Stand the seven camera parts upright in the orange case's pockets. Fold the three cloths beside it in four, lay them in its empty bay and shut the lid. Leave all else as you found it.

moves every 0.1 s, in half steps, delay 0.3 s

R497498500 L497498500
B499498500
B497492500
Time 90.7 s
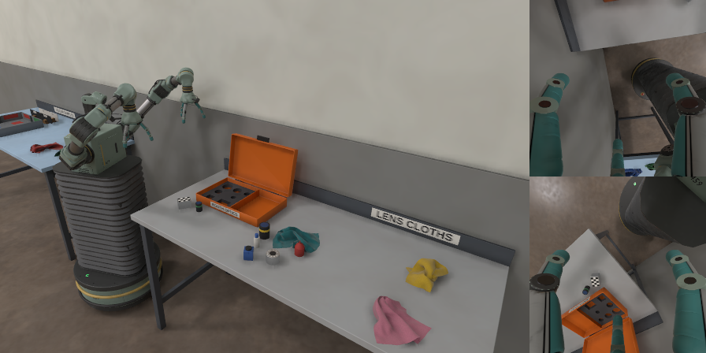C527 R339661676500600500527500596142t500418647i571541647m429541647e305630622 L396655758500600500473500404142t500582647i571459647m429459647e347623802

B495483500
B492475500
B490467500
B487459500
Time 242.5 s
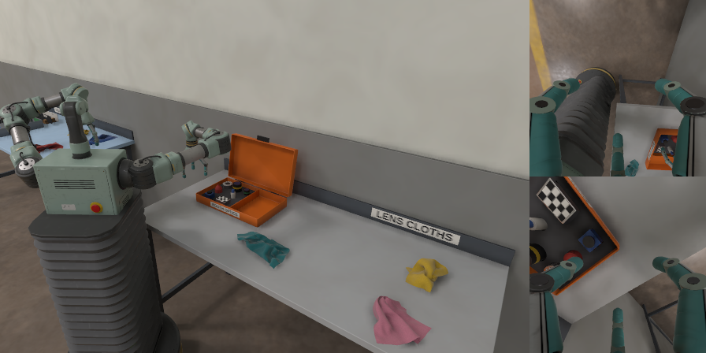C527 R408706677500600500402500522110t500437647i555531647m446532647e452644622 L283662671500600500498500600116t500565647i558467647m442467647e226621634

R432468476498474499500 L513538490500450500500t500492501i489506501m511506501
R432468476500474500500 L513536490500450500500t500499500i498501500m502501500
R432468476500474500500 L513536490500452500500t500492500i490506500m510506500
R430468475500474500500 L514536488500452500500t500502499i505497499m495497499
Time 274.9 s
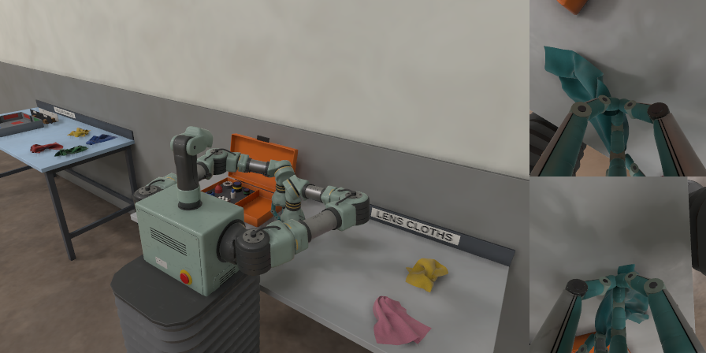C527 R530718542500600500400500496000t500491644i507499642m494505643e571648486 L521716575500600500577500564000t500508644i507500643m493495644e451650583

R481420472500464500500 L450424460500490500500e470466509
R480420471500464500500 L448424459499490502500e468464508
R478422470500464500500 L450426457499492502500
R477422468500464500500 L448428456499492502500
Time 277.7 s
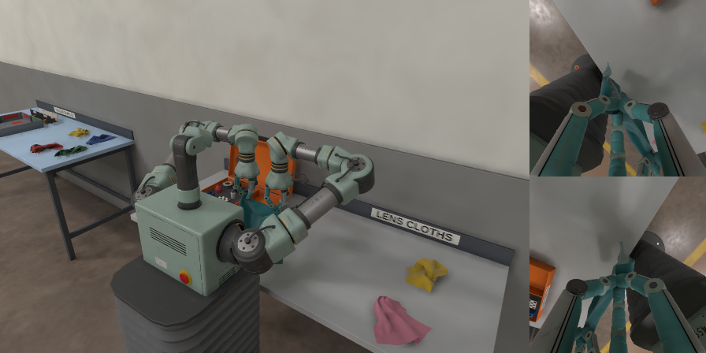C527 R514670521500600500437500422000t500492644i507499643m494505643e566615475 L486670544500600500562500578000t500508644i507500643m493495644e430622585

hold
hold
hold
hold
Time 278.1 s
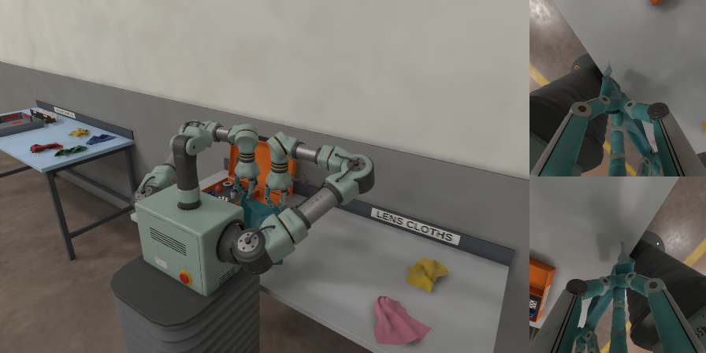C527 R514670521500600500437500422000t500492644i507499642m494505643e566615475 L486670544500600500562500578000t500508644i507500643m493495644e430622585

hold
R498506496 L497506498
R498518496 L495518496
R498540496 L497540498
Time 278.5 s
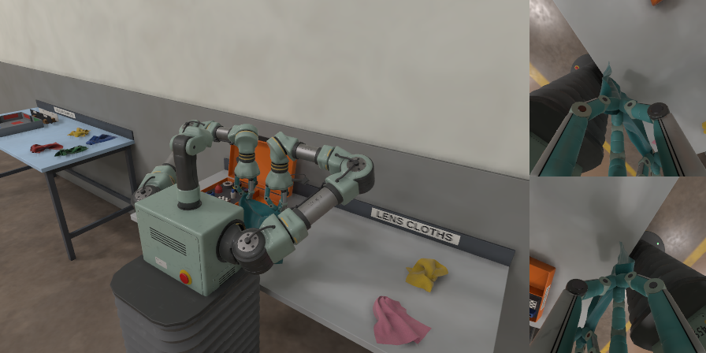C527 R514670521500600500437500422000t500492644i507499642m494505643e566615475 L486670544500600500562500578000t500508644i507500643m493495644e430622585

R500560500e511534512 L499558502
R508572509 L507572511
R518576522 L517576521
R526574531 L523576532
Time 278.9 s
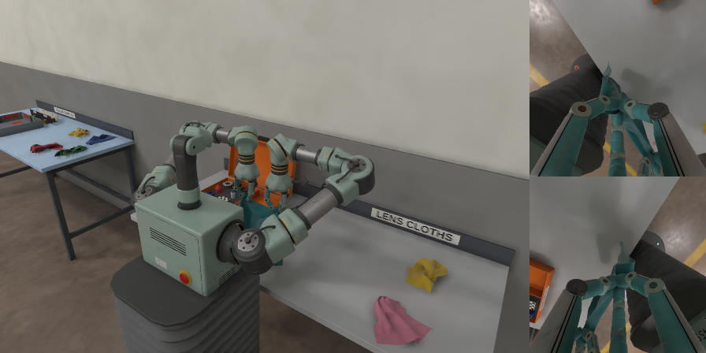C527 R514674521500600500437500422000t500492644i507499643m494505643e567618476 L486674544500600500562500578000t500508644i507500643m493495644e431625586

R530574537 L530574537
R531572538 L530572539
R532572541 L532572541
R533570542 L533570542
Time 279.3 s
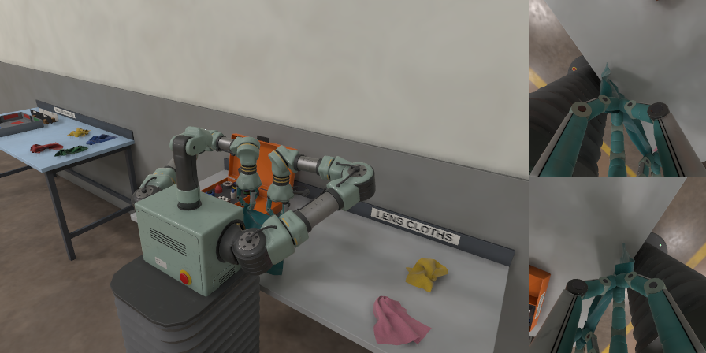C527 R517686525500600500437500422000t500492644i507499642m494505643e569625478 L488686547500600500562500578000t500508644i507500643m493495644e432633588

R535570543 L533570542
R535570543 L535570543
R536568544 L535568546
R538566546 L538566548
